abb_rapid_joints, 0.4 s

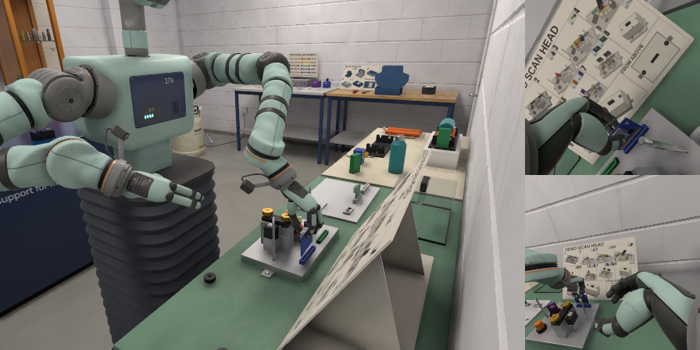R joints -6 75 -2 134 74 -35 83, 390 -234 211, 14 81 -57, 98 -17 0, 35, tips 13 15 104, 20 63 105, 6 63 105. L joints 101 12 -110 71 -133 69 -105, 544 -51 90, 0 12 -99, -100 1 0, 8, tips 13 -29 104, 18 -49 105, 4 -49 106. Torso joints 315. Base. Camera 803 -643 469, -49 80 -36, 85 52 -2
T_ROB_R: MoveAbsJ [-6.2,74.6,-1.6,134.2,74.3,-34.9,83.2], vmax, fine, tool0;
T_ROB_R: g_MoveTo 35.4;
T_ROB_R: Set_thumb [12.6,15.0,104.5];
T_ROB_R: Set_index [19.7,63.0,105.2];
T_ROB_R: Set_middle [5.5,63.1,105.1];
T_ROB_L: MoveAbsJ [101.3,11.7,-110.3,71.4,-133.0,68.7,-104.9], vmax, fine, tool0;
T_ROB_L: g_MoveTo 7.6;
T_ROB_L: Set_thumb [13.2,-28.7,103.9];
T_ROB_L: Set_index [17.7,-48.6,105.2];
T_ROB_L: Set_middle [3.5,-49.1,105.8];
Set_torso [314.8];
Set_base [0.0,0.0,0.0];

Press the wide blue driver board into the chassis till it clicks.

T_ROB_R: g_MoveTo 35.6;
T_ROB_R: Set_thumb [12.8,14.8,104.5];
T_ROB_R: Set_index [19.7,63.6,105.3];
T_ROB_R: Set_middle [5.5,63.0,105.1];
T_ROB_L: MoveAbsJ [101.3,11.7,-110.3,71.5,-133.1,68.7,-104.8], vmax, fine, tool0;
T_ROB_L: g_MoveTo 0.0;
T_ROB_L: Set_thumb [13.7,-38.7,100.2];
T_ROB_L: Set_index [17.6,-41.3,102.9];
T_ROB_L: Set_middle [3.6,-45.8,104.5];
Set_base [-0.1,0.0,0.0];
